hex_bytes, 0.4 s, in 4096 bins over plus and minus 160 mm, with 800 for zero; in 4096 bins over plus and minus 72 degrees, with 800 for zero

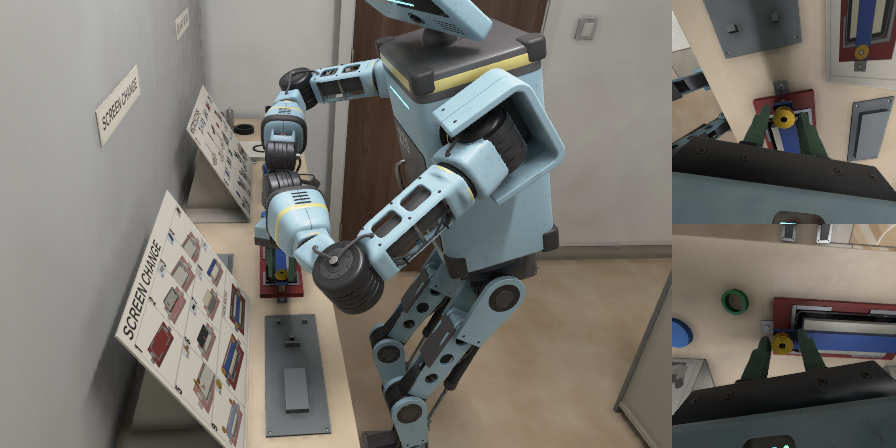R -105 691 1219, 0 100 0, 40 0 -92, 37. L -84 688 1026, 0 100 0, -96 0 29, 37. Base. Camera 1518, 3 48 88, 100 -6 0

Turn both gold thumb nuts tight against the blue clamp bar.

8008008008017FF7F7D078008067FD7FA8007FAD09800800800
